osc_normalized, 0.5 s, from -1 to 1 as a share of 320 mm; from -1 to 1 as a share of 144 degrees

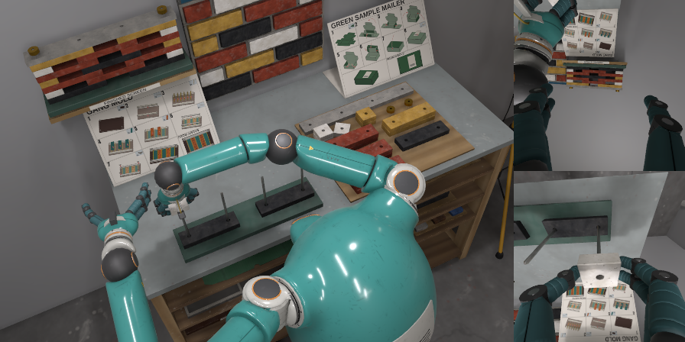R 491 185 229, 33 -11 -94, 31 95 0, 49, tips 0 -33 144, 12 33 146, -12 33 146. L 434 348 460, 88 -41 -24, 42 91 0, 126, tips 0 75 145, 12 -74 147, -12 -74 147. Base. Camera -426 519 1421, 54 -37 -76, -65 -75 -10

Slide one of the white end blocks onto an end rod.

[0.001, 0.000, -0.225, 0.000, 0.000, 0.000, 0.45, 0.000, 0.000, 0.000, 0.000, 0.000, 0.000, 0.000, 0.000, 0.000, 0.000, 0.000, 0.000, 0.000, 0.000, 0.000, -1.00, 0.000, 0.000, 0.000, 0.000, 0.000, 0.000, 0.000, 0.000, 0.000, 0.000, 0.000, 0.000]
